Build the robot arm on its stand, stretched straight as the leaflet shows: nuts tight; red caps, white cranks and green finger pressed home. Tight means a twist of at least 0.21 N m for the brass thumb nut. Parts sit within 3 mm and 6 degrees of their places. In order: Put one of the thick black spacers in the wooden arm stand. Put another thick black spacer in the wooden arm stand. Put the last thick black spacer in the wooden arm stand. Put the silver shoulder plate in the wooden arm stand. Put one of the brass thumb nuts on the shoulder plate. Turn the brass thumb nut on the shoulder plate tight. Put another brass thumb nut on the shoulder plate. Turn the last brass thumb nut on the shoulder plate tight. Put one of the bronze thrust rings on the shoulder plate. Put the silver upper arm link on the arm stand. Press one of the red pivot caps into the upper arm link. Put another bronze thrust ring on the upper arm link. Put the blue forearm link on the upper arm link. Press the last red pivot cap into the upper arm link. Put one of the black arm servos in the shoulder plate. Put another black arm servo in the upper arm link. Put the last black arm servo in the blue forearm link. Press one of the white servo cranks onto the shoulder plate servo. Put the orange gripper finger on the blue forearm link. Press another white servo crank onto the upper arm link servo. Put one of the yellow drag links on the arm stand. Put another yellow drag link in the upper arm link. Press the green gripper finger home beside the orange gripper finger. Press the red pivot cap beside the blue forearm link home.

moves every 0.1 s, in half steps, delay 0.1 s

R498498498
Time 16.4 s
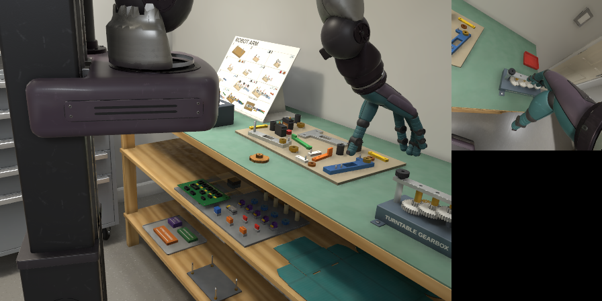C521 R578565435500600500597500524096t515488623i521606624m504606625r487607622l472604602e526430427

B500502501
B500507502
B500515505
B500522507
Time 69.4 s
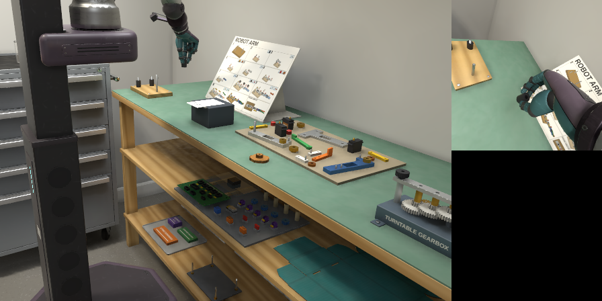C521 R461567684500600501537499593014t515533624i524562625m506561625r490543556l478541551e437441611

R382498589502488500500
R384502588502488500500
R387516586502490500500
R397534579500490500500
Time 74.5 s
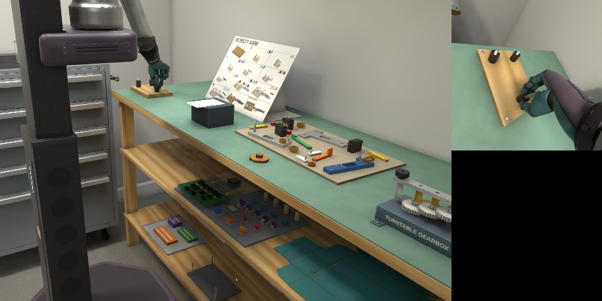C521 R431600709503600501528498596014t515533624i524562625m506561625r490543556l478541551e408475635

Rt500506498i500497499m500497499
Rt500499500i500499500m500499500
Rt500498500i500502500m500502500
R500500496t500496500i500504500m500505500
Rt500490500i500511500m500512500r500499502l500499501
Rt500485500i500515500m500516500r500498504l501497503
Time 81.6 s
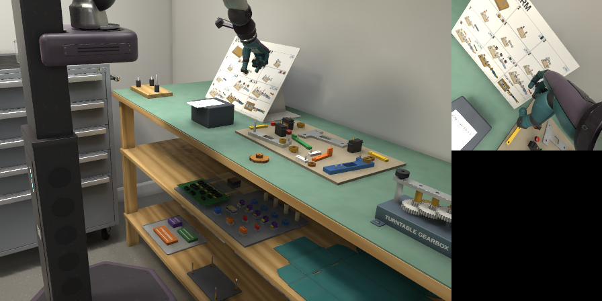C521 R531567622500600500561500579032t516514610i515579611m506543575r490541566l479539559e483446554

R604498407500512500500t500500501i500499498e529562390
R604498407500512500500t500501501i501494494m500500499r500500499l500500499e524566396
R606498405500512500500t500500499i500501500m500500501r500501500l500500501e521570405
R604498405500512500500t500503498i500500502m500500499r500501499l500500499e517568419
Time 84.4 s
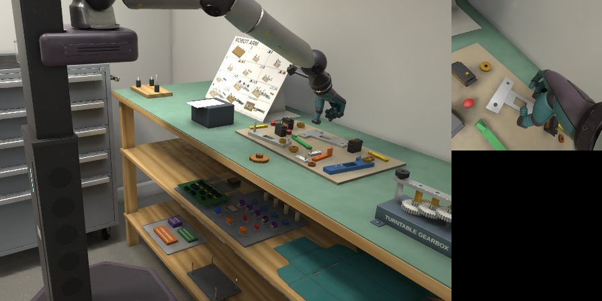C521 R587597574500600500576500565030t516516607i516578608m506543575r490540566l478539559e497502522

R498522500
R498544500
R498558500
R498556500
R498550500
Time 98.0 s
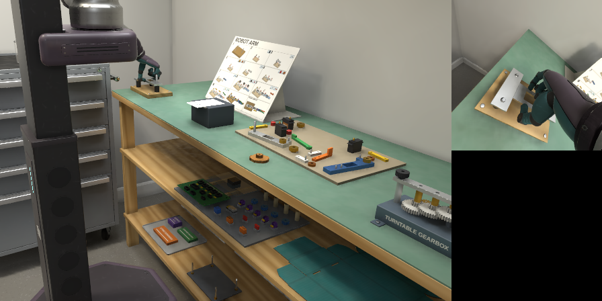C521 R420600725498600504582500557022t517521607i517571608m506545563r490543556l478542550e375508629

hold
Rt500511496i502489496
Rt500504499i501496499
Rt500499500i500501500
Rt499497500i499503500
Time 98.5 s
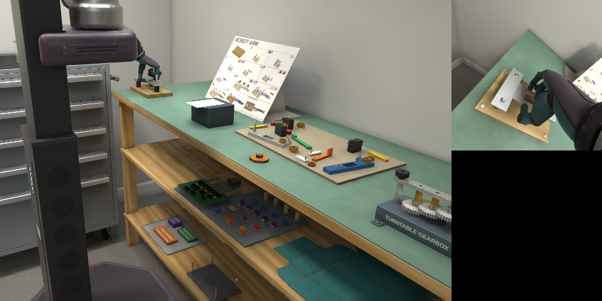C521 R420600725498600504582500557022t517521607i517572608m506545563r490543556l478542550e375508629

Rt498495501i499505500
hold
Rt500498500m500499503r500499502l500499501
Rt501500499i500501499m500499506r500496504l500498505
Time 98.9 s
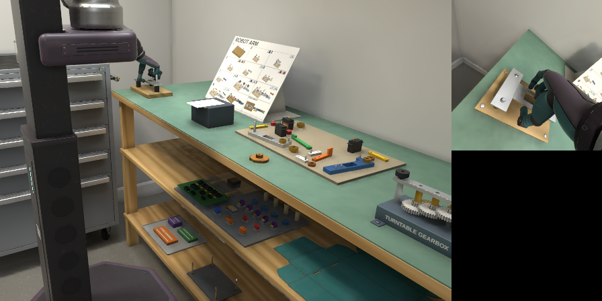C521 R420600725498600504582500557029t515516608i516577608m506545563r490543556l478542550e375508629

Rr500499505l500499504
Rm500500506r500499503l501498504
R500496496m500500505r500501504l501499504
R500482496m500499505l501499504
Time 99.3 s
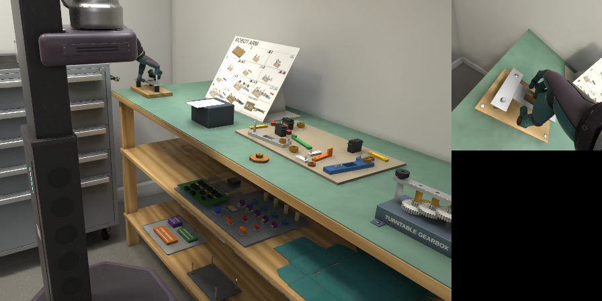C521 R420600725498600504582500557029t516517607i516577607m506544570r490541561l478539555e375508629

R500462496r500501503
R500428498500500498500r500500502e485458494
R502396498l500500501e481438490
R505374493r500499501
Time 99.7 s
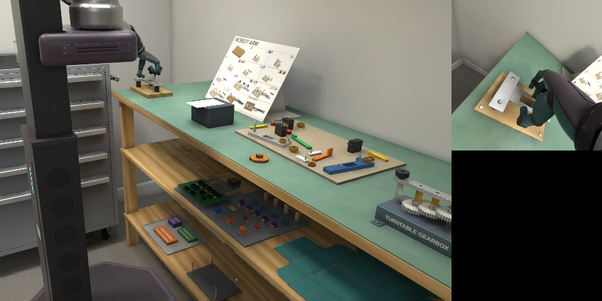C521 R420594725498600504582499557028t516517607i516577607m506543574r490541564l479539559e374504629

R514364484500498500500r500499501
R538378463500496500500
R563400440498494500500
R585434419498492500500
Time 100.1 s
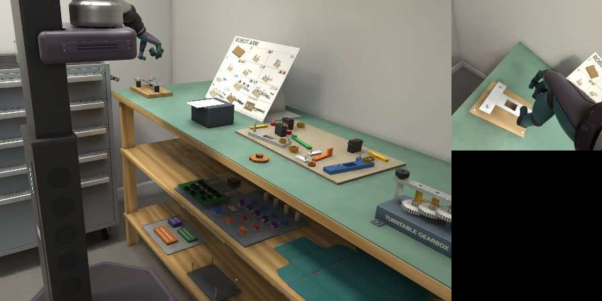C521 R423573722498600504581499558028t516517607i516577607m506543574r490540566l479539559e371489627

R600464408498490500500
R607484403500490498500
R609494401500490498500
R609498401500490498500e592412495
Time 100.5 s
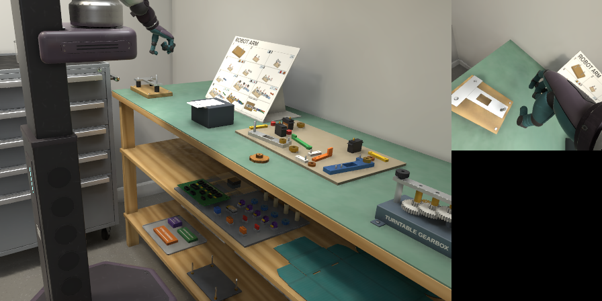C521 R439567708498600503578499562028t516517607i516577607m506543574r490540566l479539559e376471625

R609498399500490500500e614412493
R609498399498490500500e635414486
R609498399498490500500
R609498401500490500500
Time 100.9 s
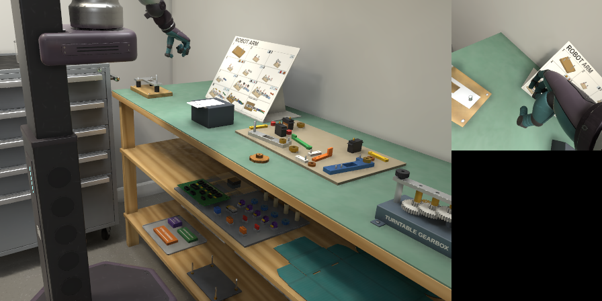C521 R457567692499600502575499567028t516517607i516577607m506543574r490540566l479539559e394456624

R609498401500490500500
R607496401500490500500
R607494401500490498500
R607494401500490500500
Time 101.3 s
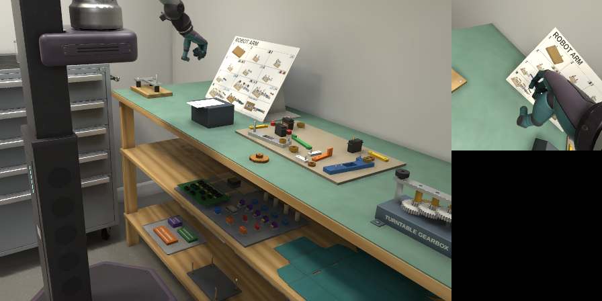C521 R475567676499600502571500571028t516517607i516577607m506543574r490540566l479539559e422444618

R609496401500488500500
R609496401502488500500
R611498400502490500500
R611496400502490500500
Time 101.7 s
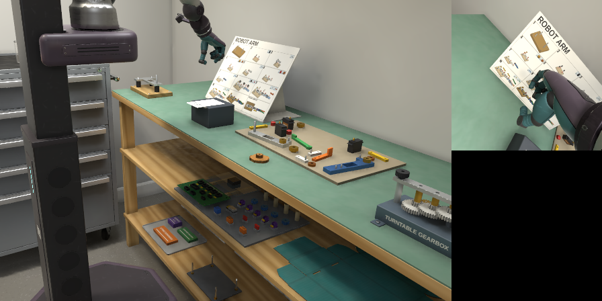C521 R493567660499600501566500575028t516517607i516577607m506543574r490540566l479539559e448439604

R611496400500490500500
R611496400500490500500
R611498400500490500500
R611498400500490500500
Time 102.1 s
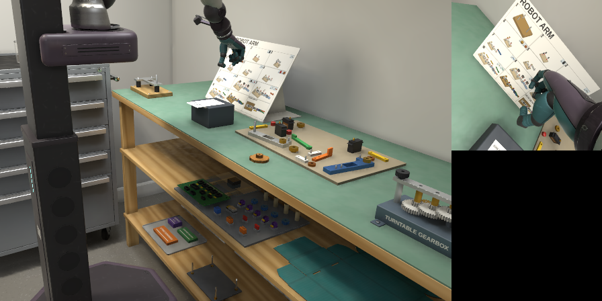C521 R511567645499600501561500579028t516517607i516577607m506543574r490540566l479539559e468440584

R613498400500490500500
R615498402500490500500
R615498402502490498500
R615498404502490498500
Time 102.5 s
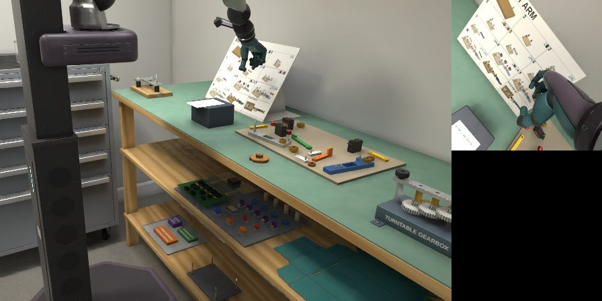C521 R529567629499600501557500582028t516517607i516577607m506543574r490540566l479539559e483447561

R618498408500490500500
R621498413500490500500
R623498419500488500500
R626504429500488500500
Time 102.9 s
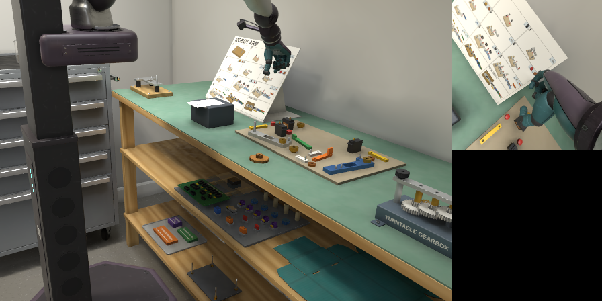C521 R549567615499600501552500586028t516517607i516577607m506543574r490540566l479539559e491459539

R626514439500488498500
R611546453500490498500
R588580463500492498500
R556612477500494500500
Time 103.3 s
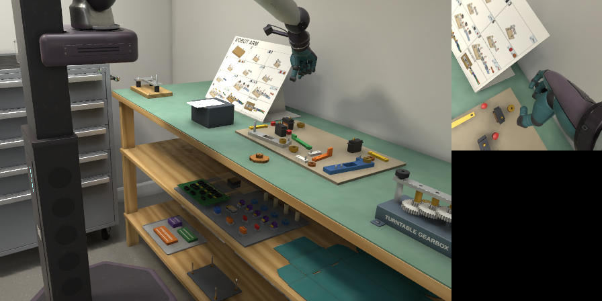C521 R569571605500600500546500589028t516517607i516577607m506543574r490540566l479539559e496476531

R529628489
R508620497
R500600498
R498564498
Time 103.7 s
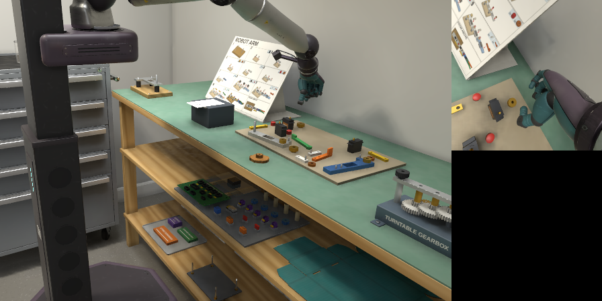C521 R574590603499600500544500590028t516517607i516577607m506543574r490540566l479539559e500495534

R496534500
R498510500500500498500
hold
hold
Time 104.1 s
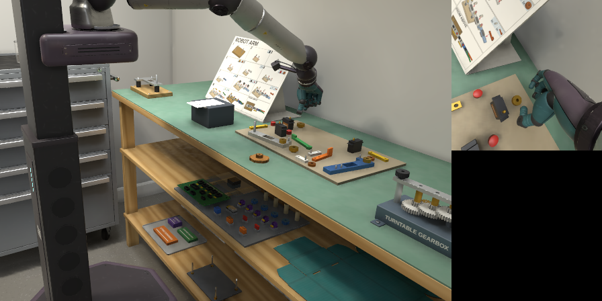C521 R574597603500600500544500590028t516517607i516577607m506543574r490540566l479539559e501502535

R498498500
hold
R496498502
hold
R496498502
R496498502
hold
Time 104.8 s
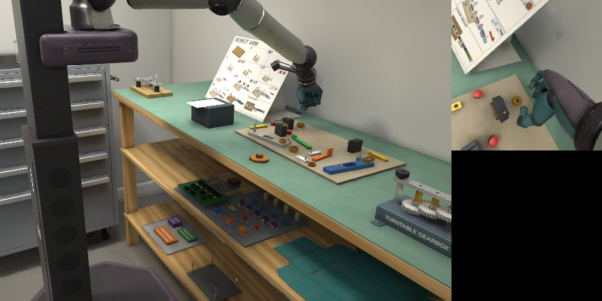C521 R574597604500600500544500590028t516517607i516577607m506543574r490540566l479539559e501501535

hold
hold
R498520498t501505500i501495500
R498540498
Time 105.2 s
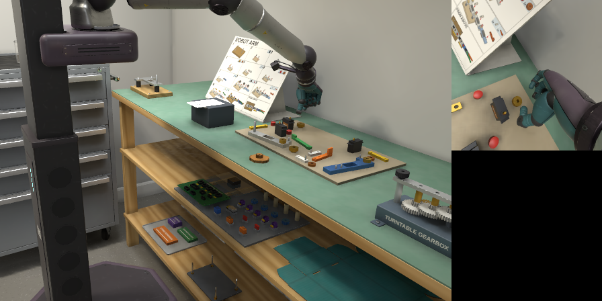C521 R574597604500600500544500590028t516517607i516577607m506543574r490540566l479539559e501501535

R498554498t500502500i500499500
R498552500t500503499i500497499m500500499l500500499
R498546500t500501500i500499500m500500501l500501500
R498540500t500502499i501495499m500500499
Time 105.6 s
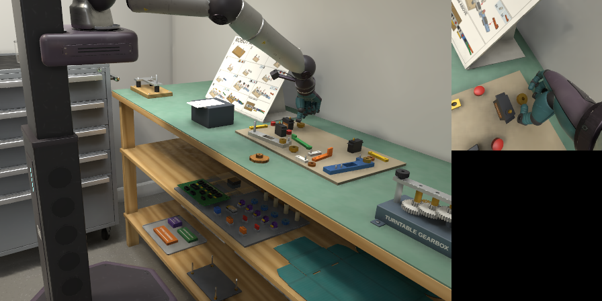C521 R574605604500600500544500590021t517522606i517573607m506543573r490540566l479539559e501507536

R496528500t500499500i500500501m500500501l500500501
hold
hold
R498500498
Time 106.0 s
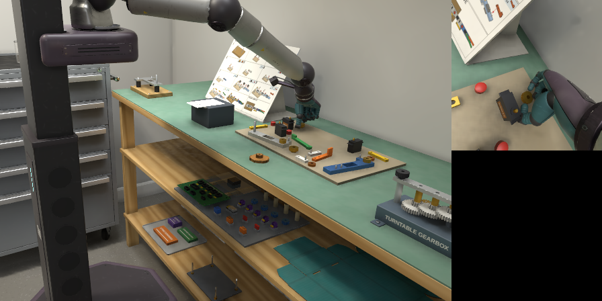C521 R574609604500600500544500590021t517522606i517572608m506543574r490540566l478539560e501512538

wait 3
Rt501505500i501495500
hold
Ri500495500
Rt500502500i500495500
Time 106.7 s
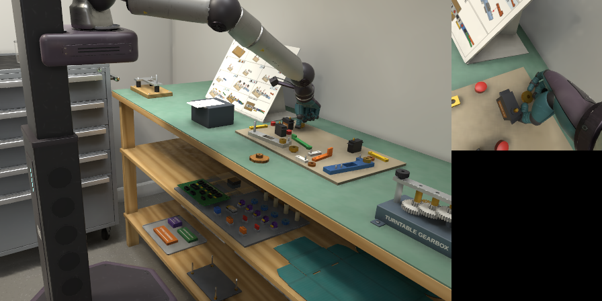C521 R574610603500600500544500590016t517525606i518568608m506543574r490540566l478539560e501512538

Rt499499500i500495500
Ri500498499
Rt500503498i501496497m500500497r500500498l501500498
Rt501507497i501495496r500500497
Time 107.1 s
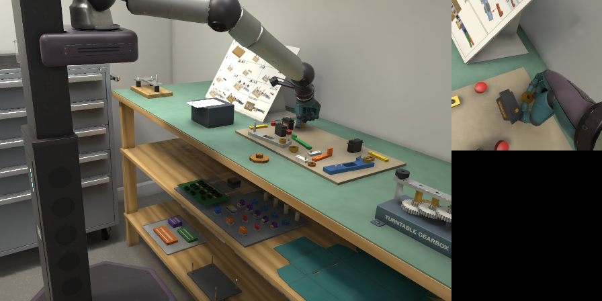C521 R574610604500600500544500590015t517524606i517565608m506543574r490540566l478539560e501512538

Rt501507498m500500497l501501497
Rt500507498i501492497m500500497r500500497l501500497
Rt500505499i501492498m500500497r500500497
Rt500502499i501495499m500500497l500500498
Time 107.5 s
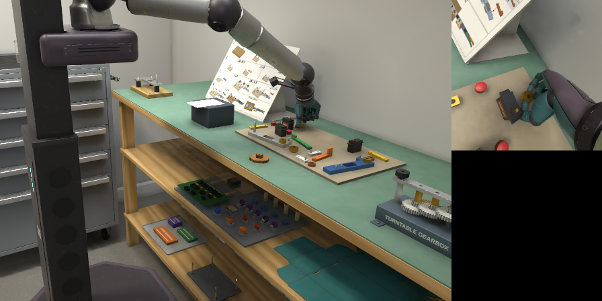C521 R574610603500600500544500590012t518527606i517565607m506543571r490540562l479540557e501512538

Rm500500497r500500497l500500498
Rm500500497l500501498
Rr499501498
R498490500t499501499m500501498l500501499
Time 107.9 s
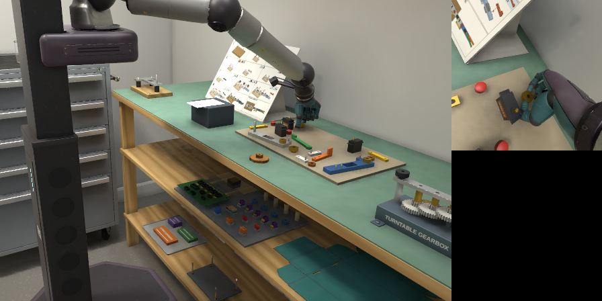C521 R574610603500600500544500590012t518527606i518565608m506543567r491540559l479540554e501512538

R498476500
R498450500
R498422500
R498394500
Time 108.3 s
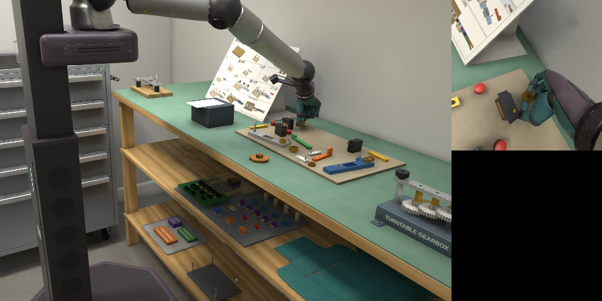C521 R574607604500600500544500590013t518527606i518565608m506544565r490541558l479541553e501509537

R498376500
R494366499e491406477
R486364502500496500500e487406479
R467372508500490500500e481410474
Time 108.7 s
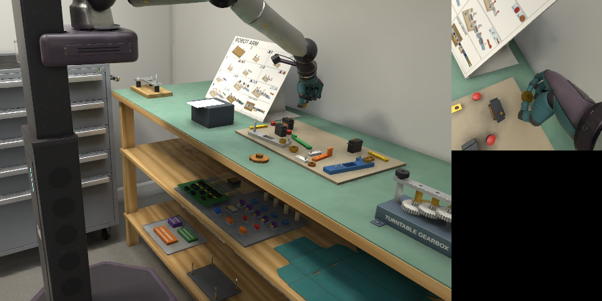C521 R574588604500600500544500590013t518527606i518565608m506544565r490541558l479541553e500495534

R441388515500480500500e477414473
R412416521500472502500e476430469
R388448525500464502500t500502499r500501499
R384474528500462502500t500503499i501494498l500501499
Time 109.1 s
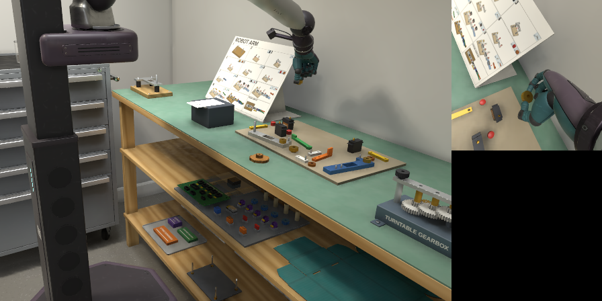C521 R567570605500600500536500593013t518527606i518565608m506544565r490541558l479541553e497480529

R396490524500464500500t500504498i501493497m500500499
R424496519500474500500r500501499l500501499
R455498509t499505498i501492496m500501498r500501499l500500499
Rt499502499i501494497r500501499
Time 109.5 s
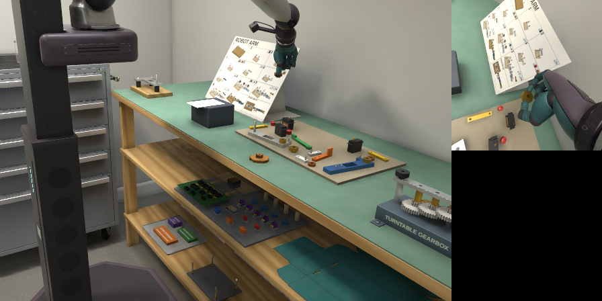C521 R550567610500600500517500599012t518527606i518565608m506544564r490542557l478542552e494475525

Rt499501499i501495498m500501500
R496498500m500499501l501500500
Rm500499502r500500501l501500501
B500501500
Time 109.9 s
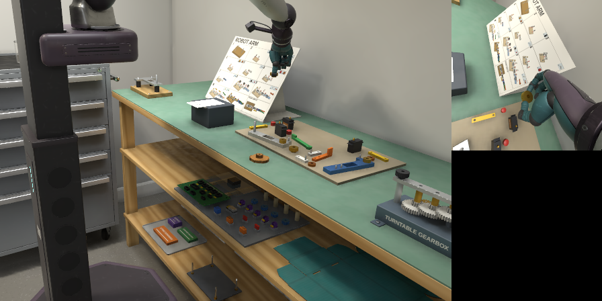C521 R548567610500600500515500599013t518527606i518565608m506545563r490543556l478541551e494475524

B500509500
B500524500
B500540500
B500550500
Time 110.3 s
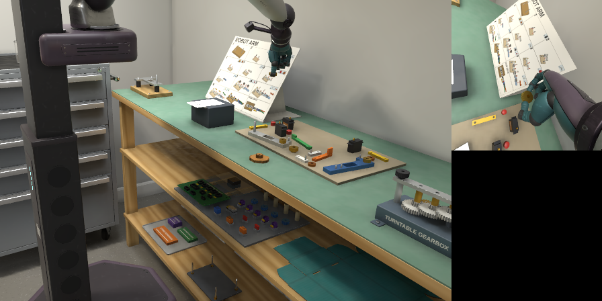C521 R546567613499600501515499599013t518527606i518565608m506544565r490543557l479541552e491475528

B500551500
B500545500
B500532499
B500515499
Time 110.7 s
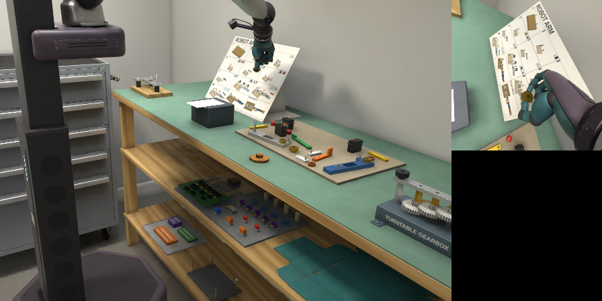C521 R533567632500600500515500599013t518527606i518565608m506544565r490543557l479541552e480475545

hold
hold
hold
hold
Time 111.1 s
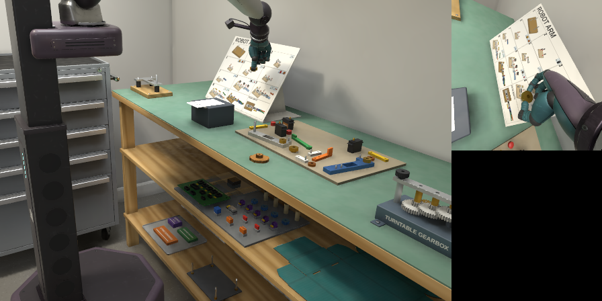C521 R532567634500600500515500599013t518527606i518565608m506544565r490543557l479541552e478475548

hold
hold
hold
hold
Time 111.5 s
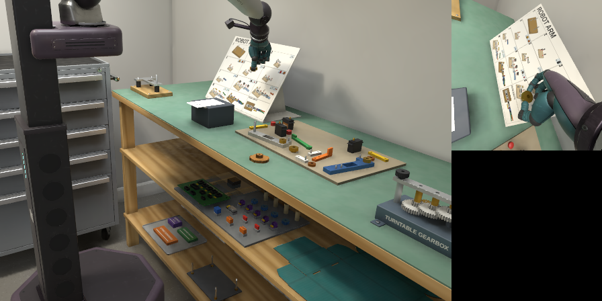C521 R532567634500600500515500599013t518527606i518565608m506544565r490543557l479541552e478475548

R472498519500492500500
R446498541500484500500
R415498564500476500500
R398498576500472500500
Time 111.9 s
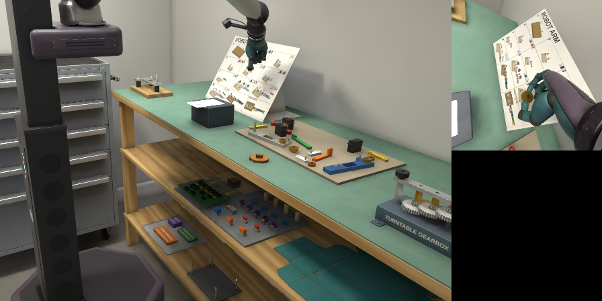C521 R527567638500600500510500600013t518527606i518565608m506544565r490543557l479541552e478474549

R389498582500468500500
R385498586500468500500
R383498586500468500500
R381498587500466500500
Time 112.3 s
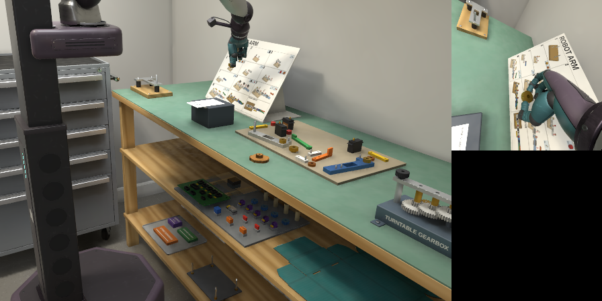C521 R510567651500600500493500600013t518527606i518565608m506544565r490543557l479541552e479472555

R383498586500466500500
R383500586500466500500
R383500586500466500500e509502575
R383500586500468500500e507506580
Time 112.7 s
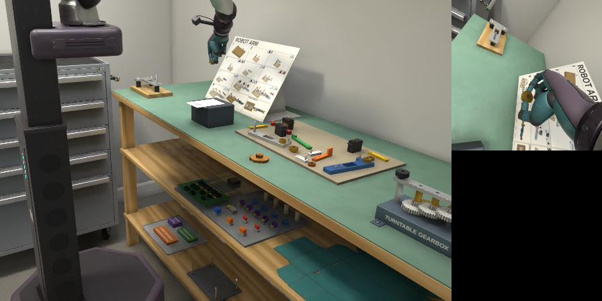C521 R491567666500600500474500597013t518527606i518565608m506544565r490543557l479541552e480470566

R383498586500468500500
R383498586500468500500
R383498586500466500500
R383498586500466500500
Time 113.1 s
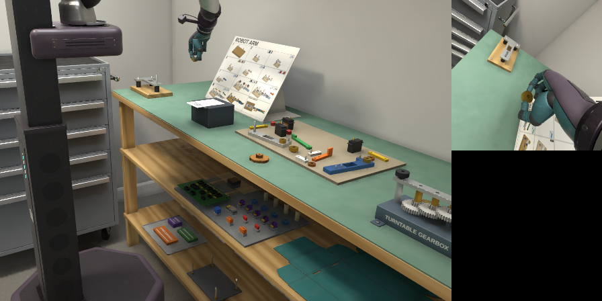C521 R472567680500600499457501590013t518527606i518565608m506544565r490543557l479541552e481470579

R385498586500466500500
R385498584500468500500
R385498584500468500500
R383498584500468500500
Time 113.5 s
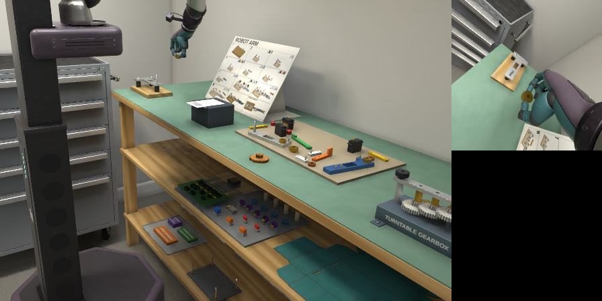C521 R454567695500600499440501580013t518527606i518565608m506544565r490543557l479541552e479472596

R383498586502466500500
R383498584500466500500e464538605
R385498584500466500500
R385498584500468500500t500502499
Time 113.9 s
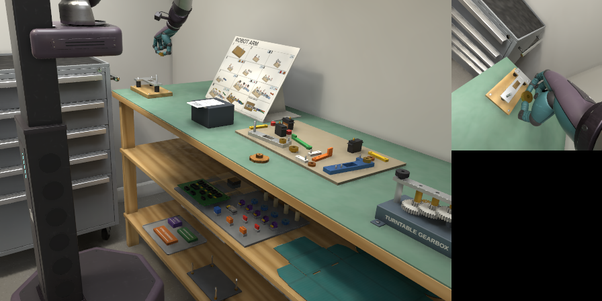C521 R435567709501600499426501568013t517527606i518565608m506544565r490543557l479541552e474476613

R385500584500468500500
R385506584502468502500t500503499i501494497
R394530577500470502500m500500499r500500499l500500499
R409558565500474500500t500504498i501493496
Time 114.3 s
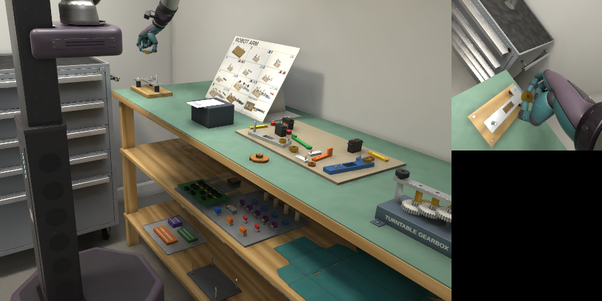C521 R417568723500600499415501553012t518527607i518565608m506544565r490543557l479541552e465483630

R437592544500482500500t500505497i501492496m500501498
R462614523t500506497
R485614508502496500500i502491496r500501499
R494596501
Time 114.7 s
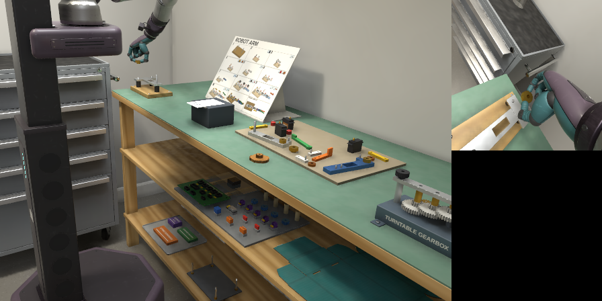C521 R407583731500600498410501544013t518527606i517565608m506545563r490543557l478541551e455495643

R498562498
Rt500505498i501492497
Rt499502499i500495498
Rt499501499m500499501
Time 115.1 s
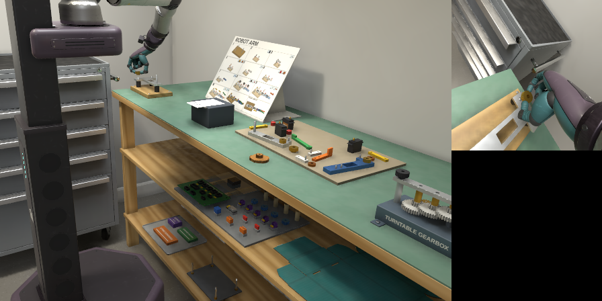C521 R406593731500600498410501544013t518527607i518565608m506545563r490543556l478541551e452504645

Rr500499501
Rm500499502l500500501
hold
hold
R499496494
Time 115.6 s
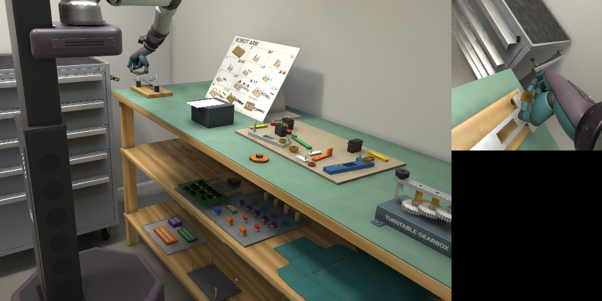C521 R406593731500600499410501544012t517527607i517565608m506544565r490542557l478541552e452504645

hold
R501496494
hold
hold
hold
